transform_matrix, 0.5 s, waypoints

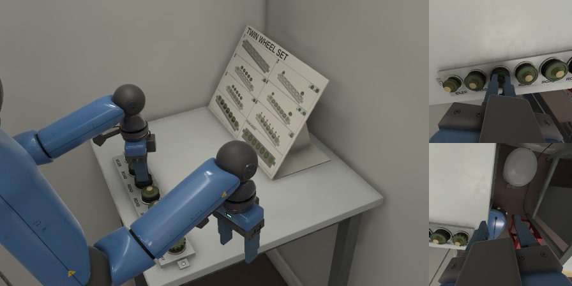R 459 -180 876, 0 0 -100, 26 -97 0, 60. L 387 178 848, 0 0 -100, -43 -90 0, 14. Base. Camera 131 -712 1596, 38 71 -59, 87 -49 -4
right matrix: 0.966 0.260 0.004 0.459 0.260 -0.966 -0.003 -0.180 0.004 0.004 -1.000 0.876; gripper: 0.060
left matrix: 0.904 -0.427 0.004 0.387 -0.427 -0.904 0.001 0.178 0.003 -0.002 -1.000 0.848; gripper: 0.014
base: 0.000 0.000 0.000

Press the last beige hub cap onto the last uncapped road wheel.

right matrix: 0.966 0.260 0.004 0.459 0.260 -0.966 -0.003 -0.180 0.003 0.004 -1.000 0.876
left matrix: 0.904 -0.427 0.002 0.386 -0.427 -0.904 0.000 0.178 0.002 -0.001 -1.000 0.848; gripper: 0.029
